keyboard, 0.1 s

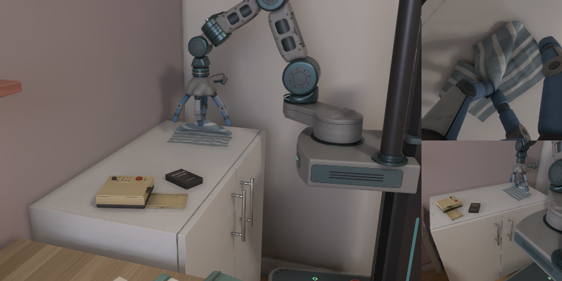R -36 439 1492, 0 100 0, -23 0 -97, 0, tips 0 -8 159, 98 0 156, 0 10 159, -98 0 155. Camera 506, 0 33 95, 100 1 0

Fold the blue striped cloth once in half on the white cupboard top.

> a1 f10 s5
